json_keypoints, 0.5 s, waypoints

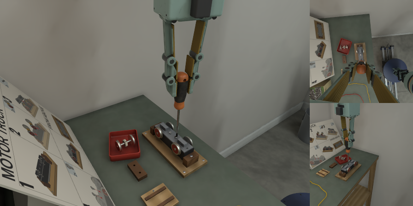R 655 -416 233, -1 -4 -100, -97 24 1, 32. Camera 976 -64 477, -48 -69 -54, -82 57 0
{"arm": {"points": [657.0, -411.4, 352.6, 680.2, -421.9, 232.5, 630.2, -409.6, 232.8]}}

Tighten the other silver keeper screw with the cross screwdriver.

{"arm": {"points": [658.5, -411.9, 347.5, 664.3, -420.4, 227.6, 646.6, -410.8, 227.7]}}
